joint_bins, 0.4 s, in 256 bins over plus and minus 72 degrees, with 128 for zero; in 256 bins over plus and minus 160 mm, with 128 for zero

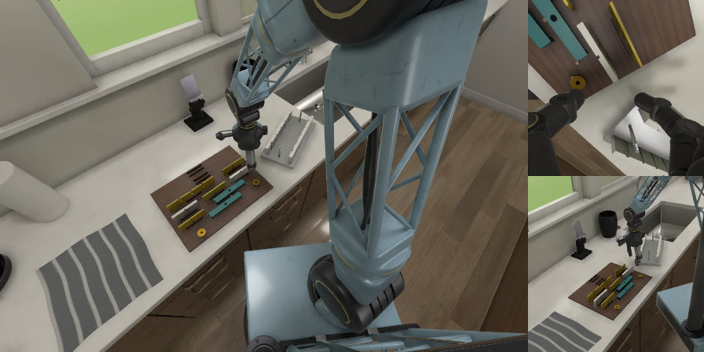R joints -28 16 -5 127 -2 32 22, 539 193 1033, 11 0 -99, 99 4 11, 64, tips 0 -53 176, 30 125 157, 0 35 178, -30 124 157. Torso joints 539. Camera 10 195 1678, 55 -6 -83, -11 -99 0

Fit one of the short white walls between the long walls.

132 129 143 129 128 126 91 62 128 139 128 128 128 128 128 122 128 128 128 128 128
